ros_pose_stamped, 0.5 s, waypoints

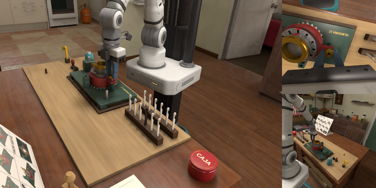R 443 89 118, 0 0 -100, -1 100 0, 24. Camera 1035 734 527, -67 -55 -49, -65 75 5
pose: {position: {x: 0.4427, y: 0.0886, z: 0.1181}, orientation: {x: 0.006, y: -1.000, z: 0.000, w: 0.002}}
gripper: {position: 0.0241}

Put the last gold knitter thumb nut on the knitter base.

pose: {position: {x: 0.4431, y: 0.0887, z: 0.1076}, orientation: {x: 0.006, y: -1.000, z: 0.000, w: 0.002}}
gripper: {position: 0.0006}
